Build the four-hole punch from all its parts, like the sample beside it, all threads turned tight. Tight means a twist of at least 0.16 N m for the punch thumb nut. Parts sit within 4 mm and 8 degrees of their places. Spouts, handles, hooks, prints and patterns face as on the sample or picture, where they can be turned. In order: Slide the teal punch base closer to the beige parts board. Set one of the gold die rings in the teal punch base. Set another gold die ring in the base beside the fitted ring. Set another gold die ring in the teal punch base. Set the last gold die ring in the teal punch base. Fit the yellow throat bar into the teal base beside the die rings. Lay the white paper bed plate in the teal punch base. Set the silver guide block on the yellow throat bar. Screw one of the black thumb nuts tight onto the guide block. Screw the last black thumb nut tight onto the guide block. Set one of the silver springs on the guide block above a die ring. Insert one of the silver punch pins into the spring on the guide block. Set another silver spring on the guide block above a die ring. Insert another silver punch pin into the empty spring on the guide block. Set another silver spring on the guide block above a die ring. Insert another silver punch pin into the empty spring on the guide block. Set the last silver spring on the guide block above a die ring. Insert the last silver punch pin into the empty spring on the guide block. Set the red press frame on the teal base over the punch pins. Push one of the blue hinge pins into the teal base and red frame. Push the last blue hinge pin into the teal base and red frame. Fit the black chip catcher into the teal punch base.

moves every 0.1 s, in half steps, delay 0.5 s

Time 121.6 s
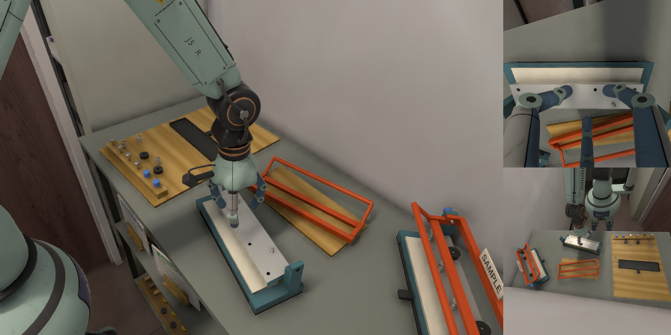C539 R491631377501600499506501600056t500468647i529517647m462522647e441499356

R427500578500494502500t500505499i495497499m504497499
R431500575500494502500t500501500i499500500m502499500
R429502575502494502500t500499500
R427504576502494502500i502501501
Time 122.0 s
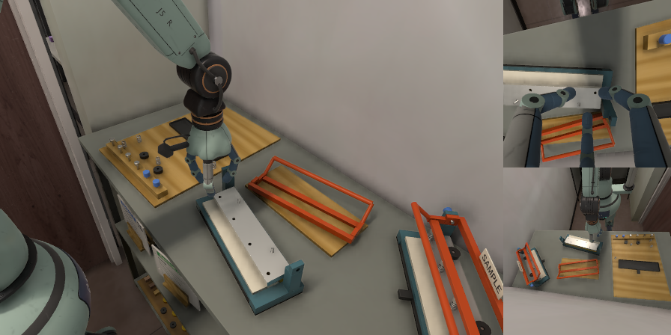C539 R477626391501600498501502600042t500472646i524514646m473516646e432495359

R429508573502494502500
R431518573500494502500
R435528571500494502500
R439538569502494502500
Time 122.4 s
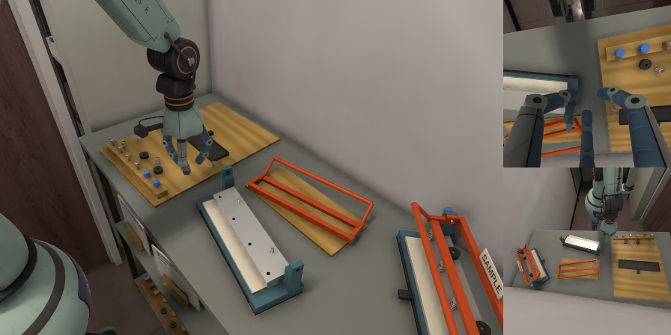C539 R462626408501600498497502600034t500475646i522512646m477513646e426495366

R436548567502494502500
R440550562502494502500
R444548560502494502500
R455540549
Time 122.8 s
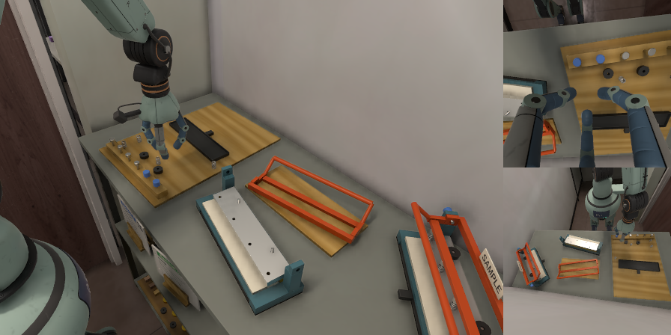C539 R446628424501600498492502600038t500473647i523513647m477514647e421498374

R467528535500498502500
R482516520
R491508509502498500500
hold
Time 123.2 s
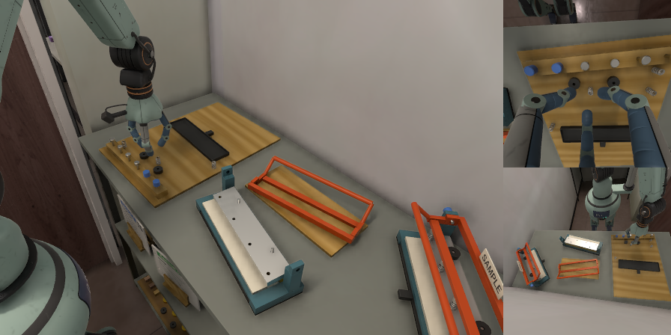C539 R432637439500600499488501599038t500473647i523513647m477514647e418506388

hold
hold
hold
hold
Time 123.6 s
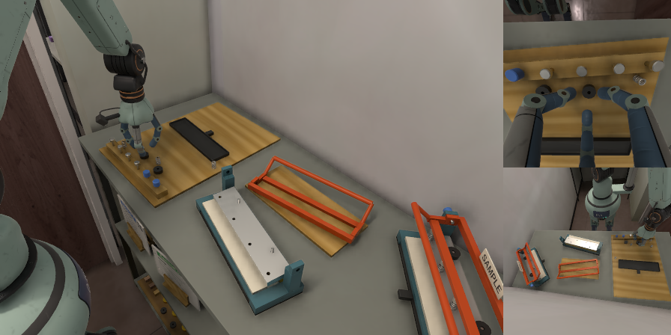C539 R424644447499600498486501599038t500473647i523513647m477514647e416512396

R500504500
R500508500
R500514500
R500520500
R500522500
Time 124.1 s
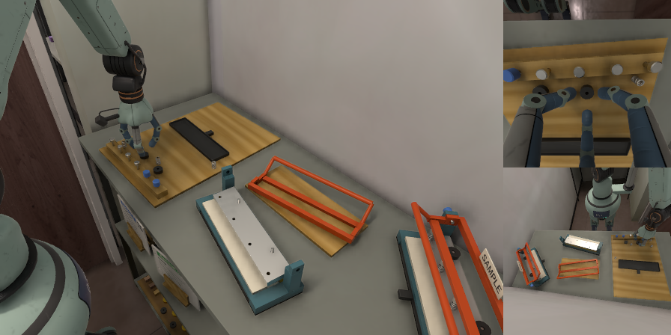C539 R424644447500600499485500599038t500473647i523513647m477514647e415512396

R500520498
R500514500
R500508500
hold
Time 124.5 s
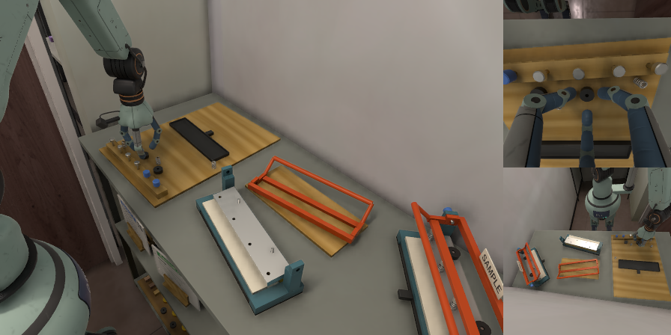C539 R424647447500600499485501599038t500473647i523513647m477514647e416513397

hold
Rt500505500i495497500m504497500
hold
Rt500505500i495497500m504497500
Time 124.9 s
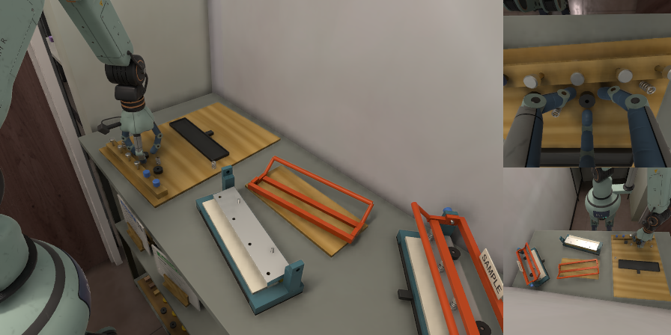C539 R424651447500600499485501599038t500473647i523513647m477514647e416515399

Rt500505500i495497500m505498500
Rt500505500i495497500m505498500
Rt500505500i495497500m505498500
Rt500501500i498499499m502499500
Rt500505498i493496496m506496497
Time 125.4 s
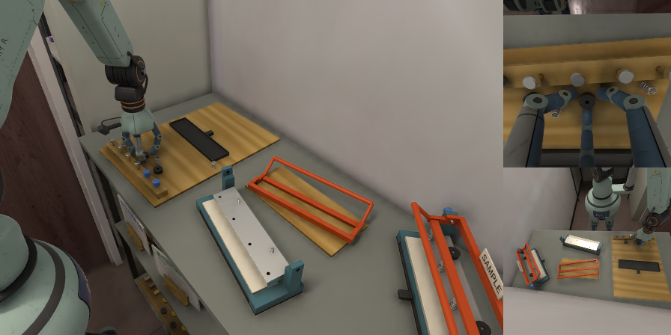C539 R424651447500600499485500599031t500476647i520512647m479512647e416515399

Rt500510495i487492492m512492493
Rt500514493i482490490m517490490
Ri484491491
Rt500512494
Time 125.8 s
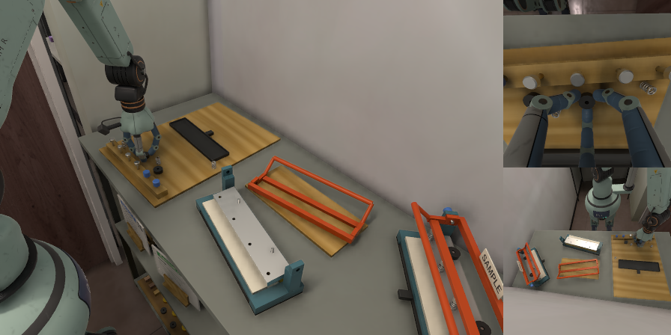C539 R424651447500600499485500599022t500481647i516509648m483510647e416515399

hold
hold
R500498500
R500494500
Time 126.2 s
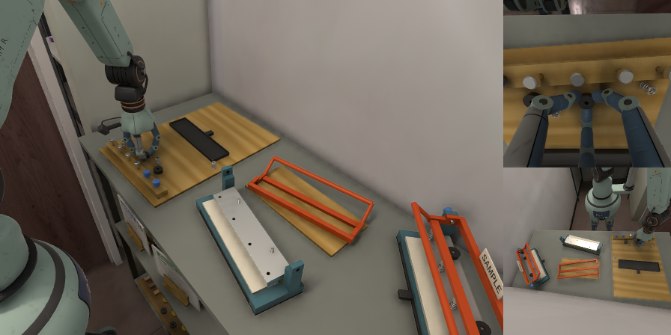C539 R424651447500600499485500599019t500482646i515508646m484509646e416515399

R502486498
R504478496500498500500
R513468487500494500500
R526458475500490500500
R542452458500484500500
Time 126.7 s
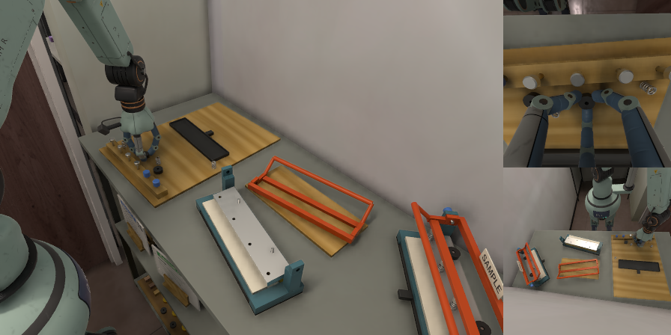C539 R424651447500600499485500599019t500482646i515508646m484509646e416515399

R553452444500478500500
R562450435500474498500
R567450431500472498500i484493492
R567454429498472498500
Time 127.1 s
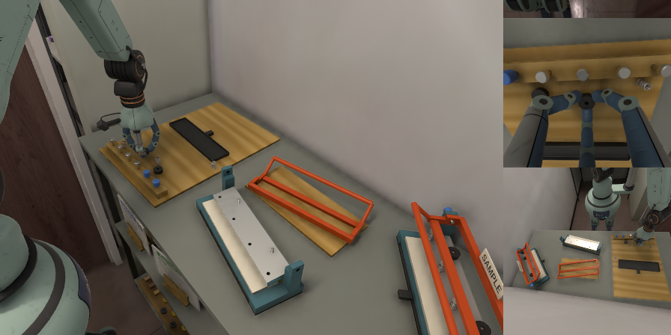C539 R425646446500600500483500599019t500482646i515508646m484509646e416512396

R569460427498472498500
R571470427498470498500
R573480424498470498500
R575488422498472498500
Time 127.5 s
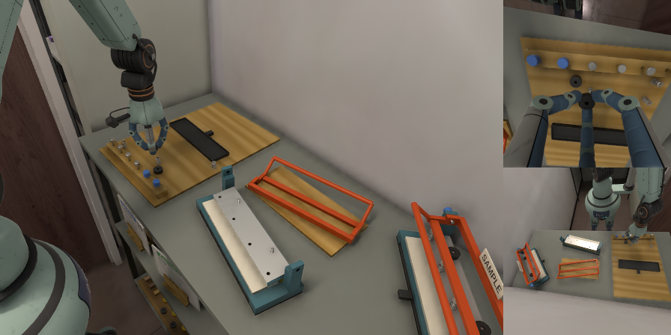C539 R436635435500600500468500595019t500482646i515508646m484509646e420503383

R577496422500472498500
R575500422500472498500
R577500422498472498500
R577502422498472498500
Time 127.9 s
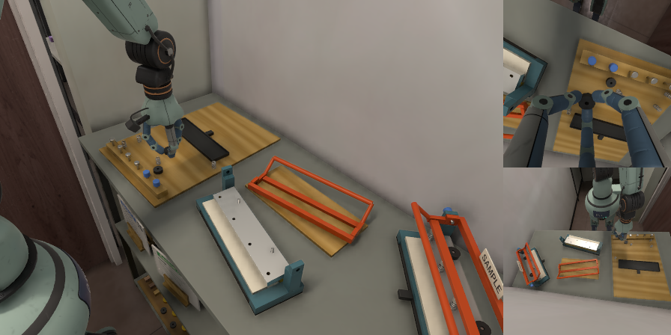C539 R451626419501600500448500585019t500482646i514509646m484509646e423496370

R577502422498470498500
R577504422498470498500
R575506422498472498500
R576508420498472498500
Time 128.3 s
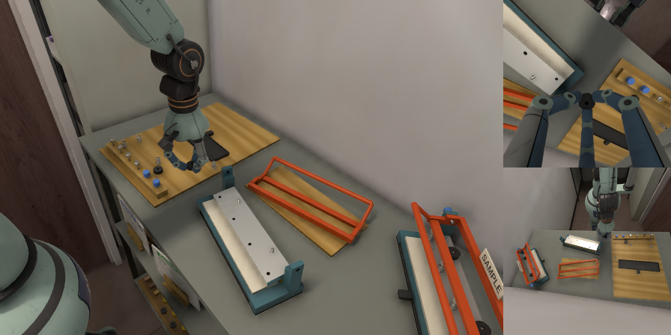C539 R468625401501600501431500572019t500482646i514509646m484509646e428494362

R577508422498472496500
R575508422500472496500m517490490
R569508429500474498500
R556508442498478498500
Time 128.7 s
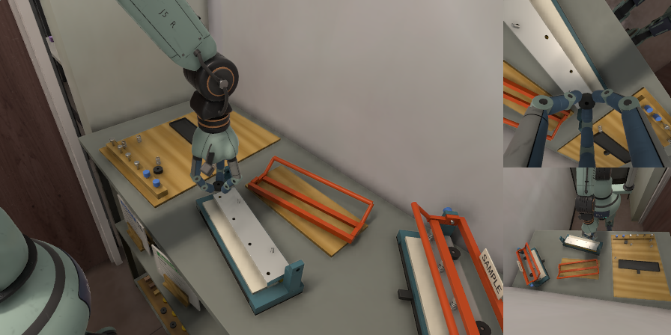C539 R484625384501600501417500555019t500482646i514509646m484509646e434496356

R542506456498484498500
R523502474498490498500t500509496i487494494m515492492
R511500489t500507497i489495495m512493493
R504500498
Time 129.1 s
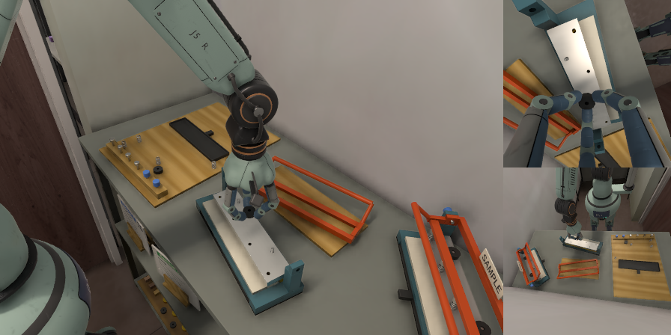C539 R501627367502600501407501536019t500482646i514509646m484509646e443499350

hold
hold
hold
R500500500
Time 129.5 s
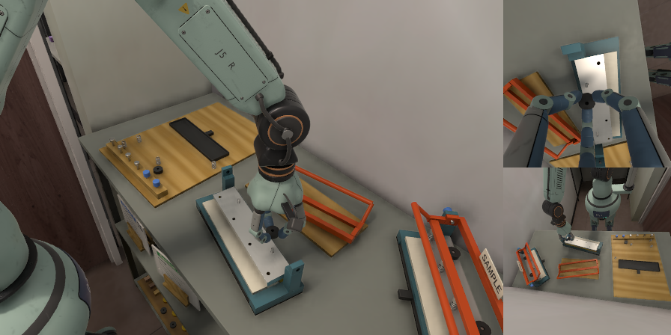C539 R510628357502600501403502524019t500482646i515509646m484509646e449502347

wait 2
R500506500
R500516500500500502500
R500530500498498504500
R500538500496498504500
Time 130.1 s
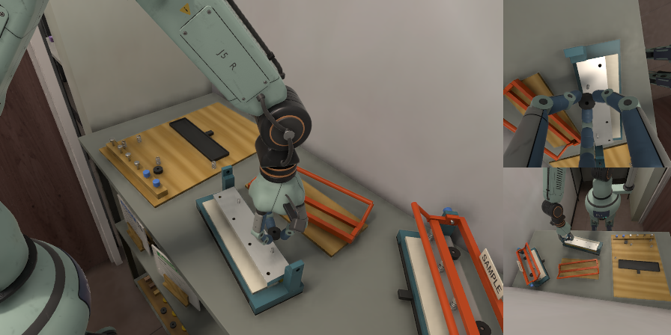C539 R511628356503600500403503524020t500482646i515509647m484509646e449502347

R502534502
R500524502498500502500
R500516500
R500512498
R500508500
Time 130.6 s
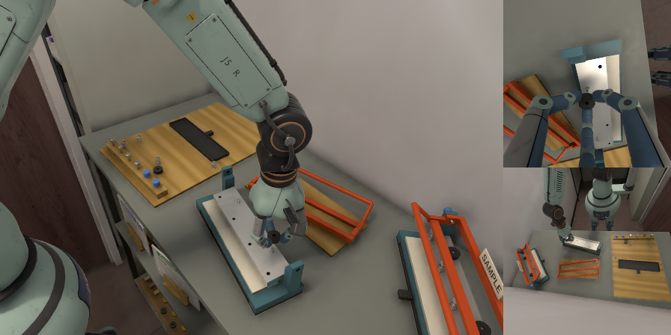C539 R511632356501600500403501523020t500482646i515509647m484509646e452504347

R500504500
hold
hold
hold
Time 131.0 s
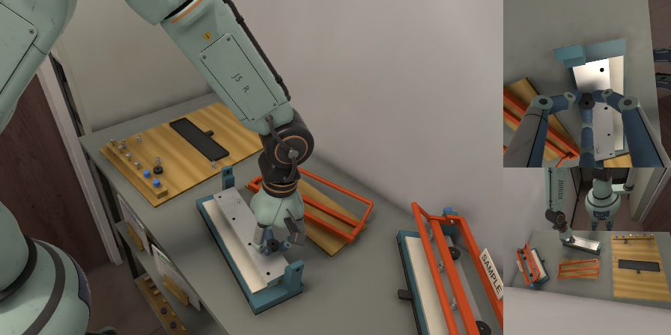C539 R511637356499600498403500523020t500482646i515509647m484509646e456508348

R500500500500546498500
R500500500500590498500i489496495m512494494
R500500500500604498500
R500500500500608498500t500508496i487495494m513493493
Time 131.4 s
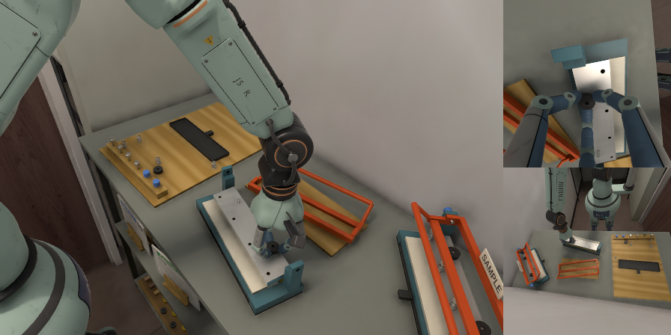C539 R511639356499600498403500523020t500482646i515509647m484509646e457508349

R500500500500606498500t500509496i486494493m514491492
R500500500500604498500
R500500500500608498500
R500500500502606498500
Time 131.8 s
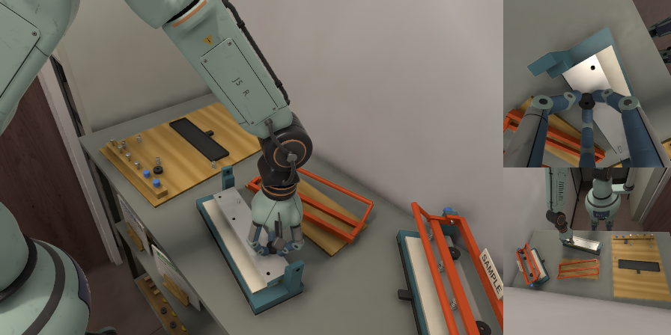C539 R511639356500600498421501561020t500482646i515509647m484510646e457508349

R500500500502606498500
R500500500500606500500
R500500500500606500500
R500500500500608498500
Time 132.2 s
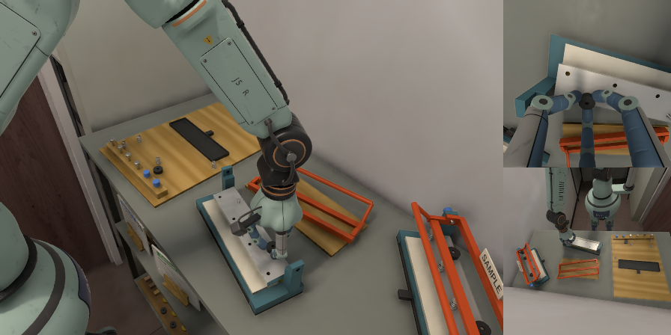C539 R511639356500600498491502600019t500482646i515509647m484510646e456508349

R500500500500608498500
R500500500500606498500
R500500500500606498500
R500500500500604498500
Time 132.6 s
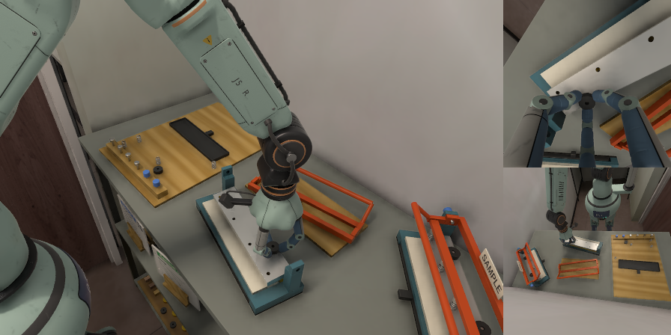C539 R511639357499600499565501576019t500482646i515509647m484510646e457508349

R500500500500606500500
R500500500500606500500
R500500500500606498500
R500500500500608498500
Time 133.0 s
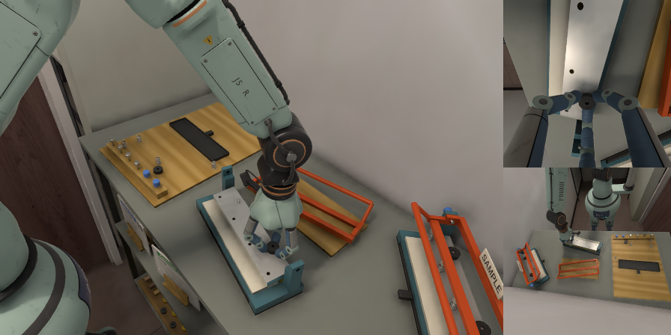C539 R511639357500600498600500505019t500482646i515509647m484510646e457508349

R500500500500606498500
R500500500500606498500
R500500500500604498500
R500500500500606498500
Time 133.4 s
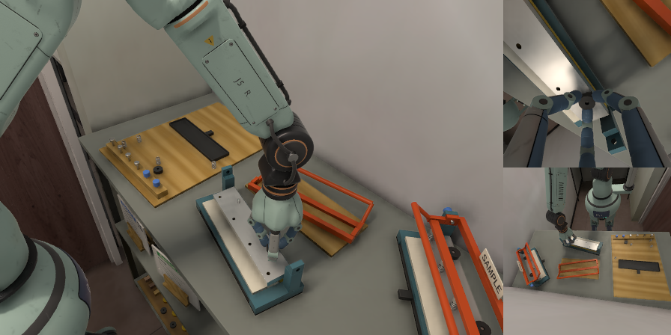C539 R511639357499600498573499431019t500482646i515509646m484510646e457508349

R500500500500606498500
R500500500500606500500t500507497i489496495m511494495
R500500500500608500500t500502499i496498498m504498498
R500500500500592498500t500499500i501501500m499500500
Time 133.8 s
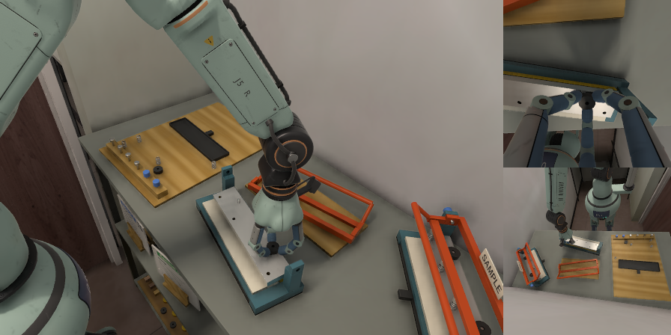C539 R511639357500600499501499400019t500482646i515509647m484510646e457508349

R500500500500514498500t500497500i503502500m497501500
R500500500500434500500t500496500m497501500
R500500502500398502500
R500500502500392502500t500499500
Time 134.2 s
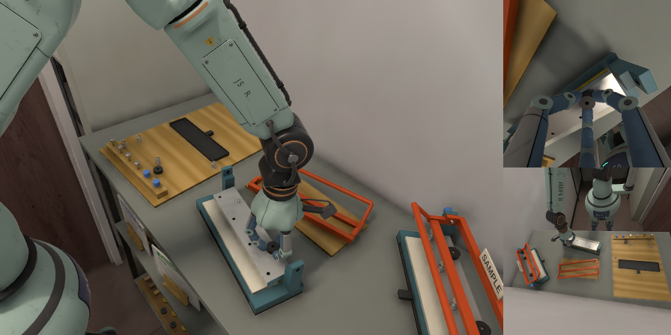C539 R511639356499600499428499431020t500482646i515509647m484510646e457508349

R498500500500390502500t500499500i502501500
R498500500500388502500
R500500500500390502500
R500500500500392502500t500499501m499500500
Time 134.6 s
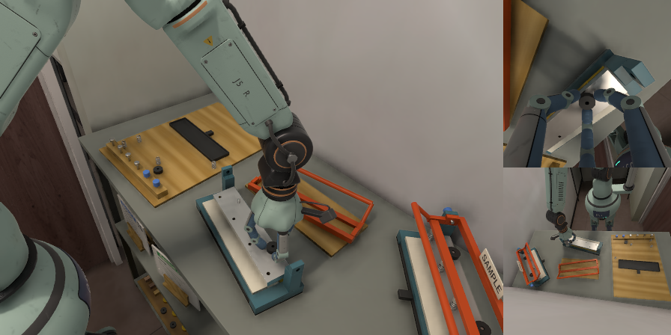C539 R511639357500600499433499426026t500479646i518511647m481511646e457508348

R500500500500390502500
R498500500500390500500
R498500500500390500500
R500500500500392502500
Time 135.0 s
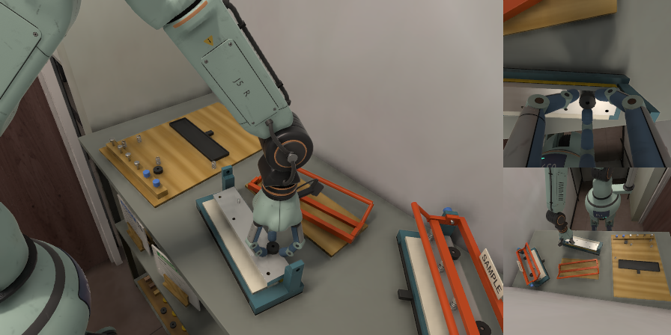C539 R511639357499600499511499401029t500478646i519511647m481511646e457508349

R500500500500390502500
R500500500500390502500
R500500500500392502500
R500500498500390502500
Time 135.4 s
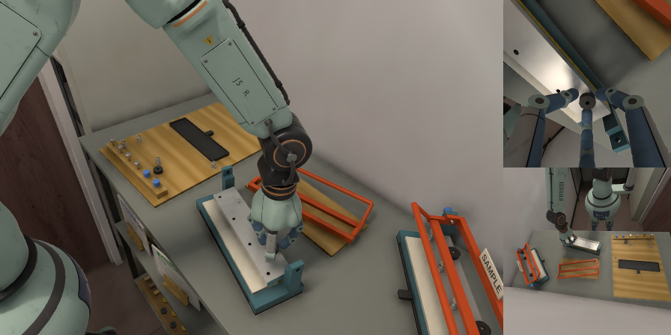C539 R511639357500600498581499441030t500477647i520512647m480511646e457508349

R500500498500390502500
R500500500500390502500
R500500500500390502500
R500500500500392502500
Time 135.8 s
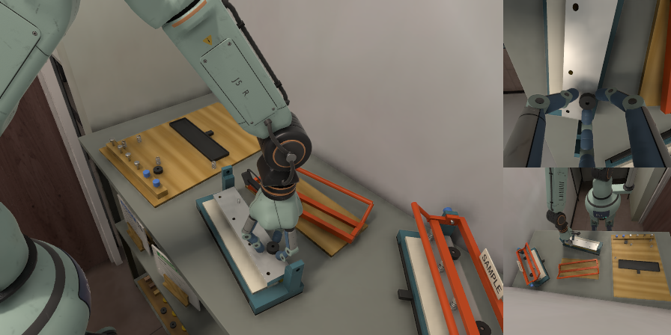C539 R511639357500600499598501520030t500477647i520512647m480511646e456508349

R500500498500390500500
R500500498500390500500
R500500500500390502500
R502500500500390502500
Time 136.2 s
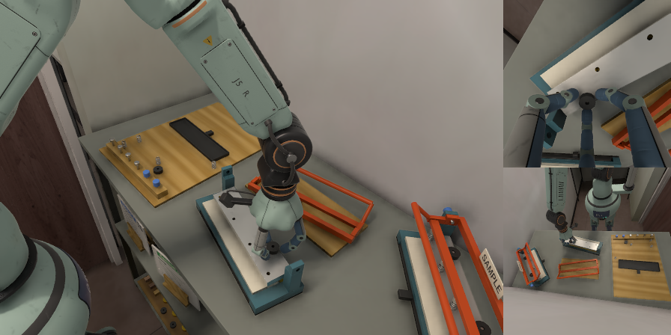C539 R511639357499600499551501586030t500477647i520512647m480511646e457508349

R502500500500392502500
R500500500500390502500t500506500i496497500m504498500
R500500500500388500500
R500500500500398500500t500506500i495497500
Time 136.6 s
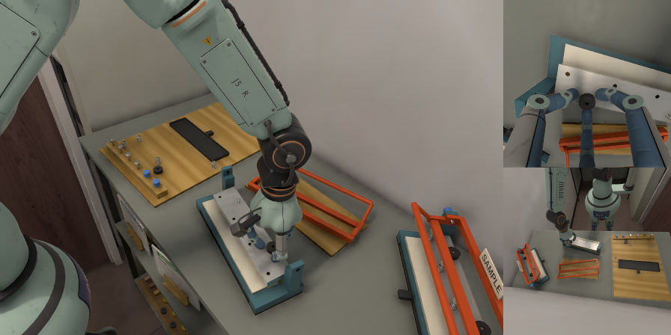C539 R511639356500600499470501595030t500477647i520512647m480511646e456508348

R500500500500438500500t500506500i495497500m504498500
R500500500500478500500t500503499i497498499m503499499
Rt500507496i492495495m508496496
Rt500511494i487492492m513493493
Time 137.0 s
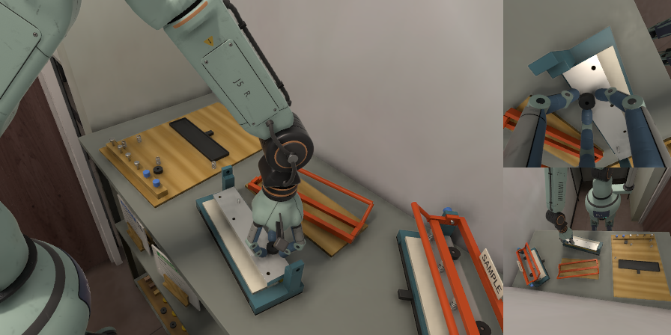C539 R511639356499600499409500542026t500479647i518511647m481511646e457508348

R500500500500508500500t500512494i486492492m514492493
R500500500500546500500i487493493
R500500500500588500500
R498498500500606498500
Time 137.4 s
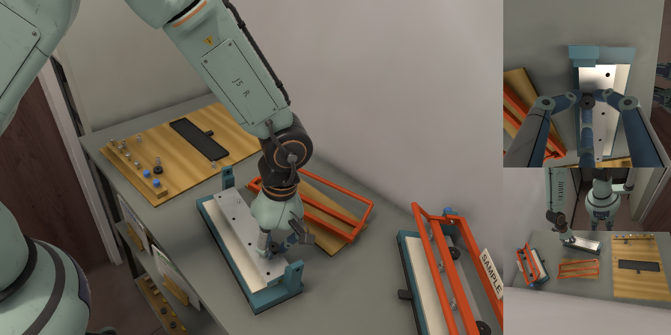C539 R511639356500600499400500504021t500482648i516509647m482510647e457508348

R498498500500610498500m513492493
R498500500500610498500
R500500500500610498500
R500498502500610500500
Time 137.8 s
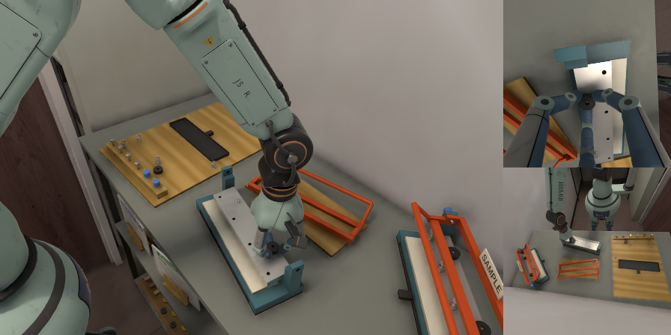C539 R511639356499600499404500528019t500483646i515508646m484509646e457508348

R500500502500610500500
R500500500500610498500
R500498500500610498500
R500500502500612498500
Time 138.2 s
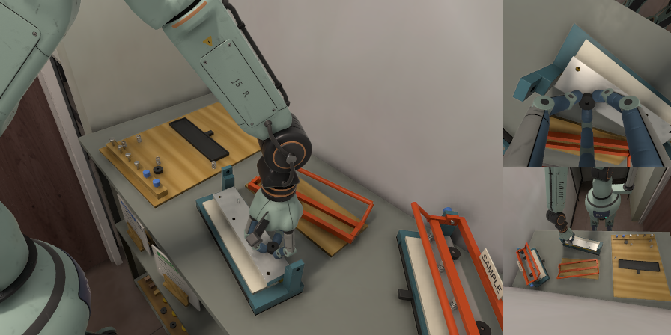C539 R511639356500600499456501590019t500483646i515508646m483509646e457508348

R500500500500608498500
R500498500500610498500i487495493
R500498500500610500500
R500500500500610498500
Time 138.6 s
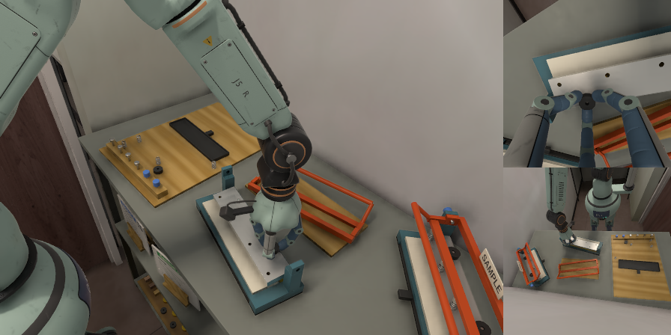C539 R511639356500600499538501593019t500483646i515508646m484510646e457508349

R500500500500608498500
R502498500500612498500
R502498500500612498500
R500500500500608498500
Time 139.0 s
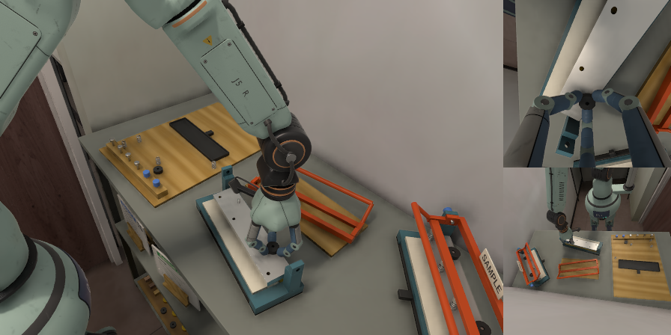C539 R511639357500600498594501534019t500483646i515509646m484510646e457508349

R500500498500610498500
R500498498500610498500
R500498498500608498500
R500500498500610498500
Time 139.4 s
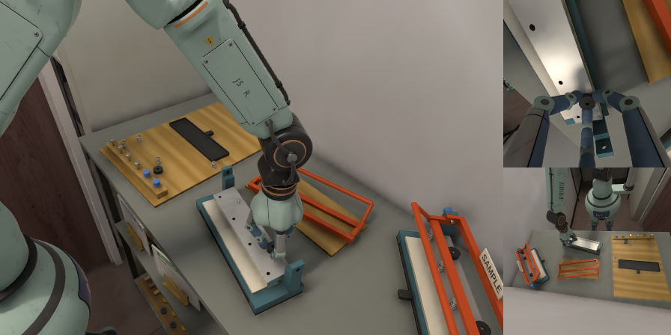C539 R511639357500600498588500453019t500483646i515509646m483510646e457508349

R500500498500610498500
R500498498500612498500
R498498498500610498500t500508497i490496496m510493495
R498500498500608498500t500503499i496498499m503498499
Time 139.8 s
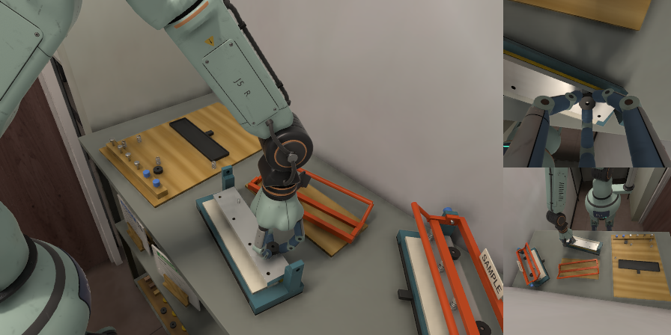C539 R511639357500600498525498403019t500483646i515509646m484510646e457508349

R498500500500596500500t500499500i501501500m499501500
R500500500500516500500t500497500i503502500m497502500
R500500500500436500500t500496499i503502499m496502499
R498500502500398502500m497502500
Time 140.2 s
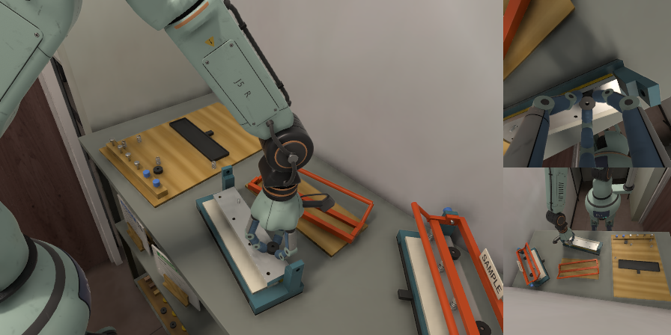C539 R511639357500600498445499416019t500483646i515509646m483510646e457508349

R500500502500390502500i501501500m499500500
R500500500500392502500t500498500
R500500500500390502500i501500500m501500500
R500500502500390502500i501500500
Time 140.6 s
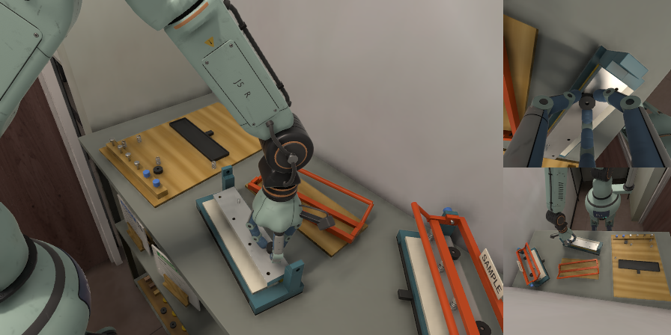C539 R511639356500600499420499440024t500481647i517510646m481511646e457508349

R500500502500390502500
R498500500500390502500
R498500500500392502500
R500500500500390502500
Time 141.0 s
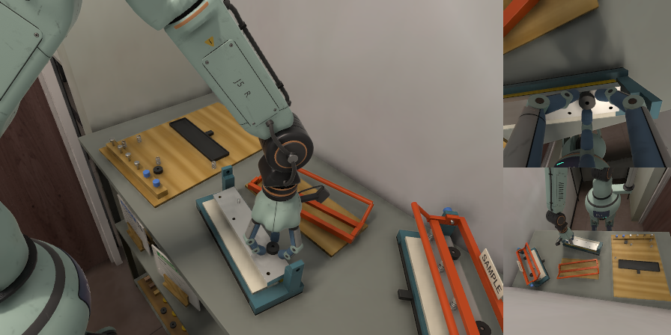C539 R511639357499600498489498401029t500478646i519511646m480511646e457508349

R500500500500388502500
R498500498502390502500
R498500498502392502500
R500500498500390502500
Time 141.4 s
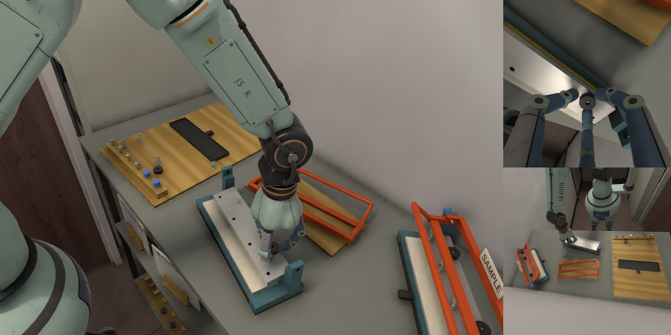C539 R511639357499600498566499425030t500477646i520511646m480512646e457508349

R500500500500390502500
R500500500500392502500
R500500500500392500500
R500500500500390500500
